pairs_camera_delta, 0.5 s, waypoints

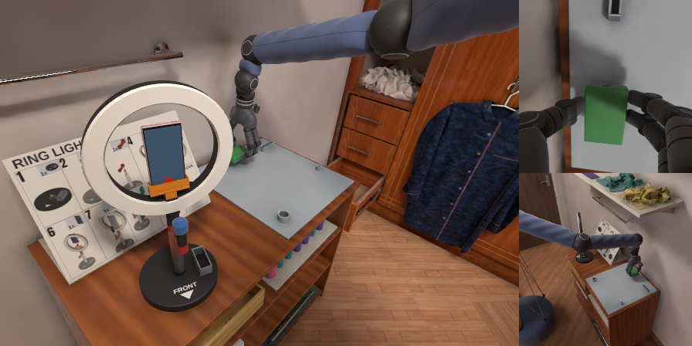R -72 -91 1118, -12 79 61, 74 47 -47, 54, tips 0 -38 176, 15 38 178, -15 38 177. Base. Camera 617, 7 -83 -56

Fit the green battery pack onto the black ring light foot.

position x=-10 y=+44 z=-98 rotation rx=-14.9 ry=+14.1 rz=+20.2 grip=-15 thumb thumb_x=+0 thumb_y=+29 thumb_z=-9 index index_x=+0 index_y=-23 index_z=-6 middle middle_x=+0 middle_y=-22 middle_z=-6
